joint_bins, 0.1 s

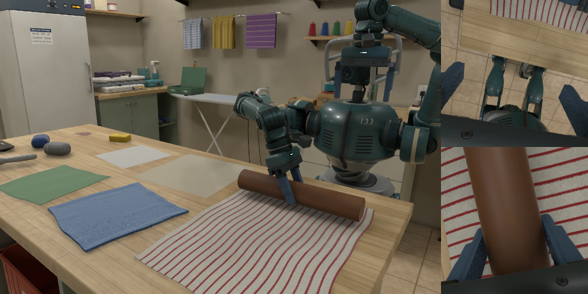R joints 110 15 -104 64 -53 73 -45, 558 -2 38, 0 40 -92, 100 0 0, 58. L joints 157 10 -129 65 -25 106 -140, 406 95 291, 0 0 -100, 0 -100 0, 110. Torso joints 251. Base. Camera 1305 295 398, -78 -56 -28, -59 81 0

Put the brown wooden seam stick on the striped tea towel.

127 128 127 129 127 126 128 113 128 128 128 128 128 128 128 255 128 128 128 128
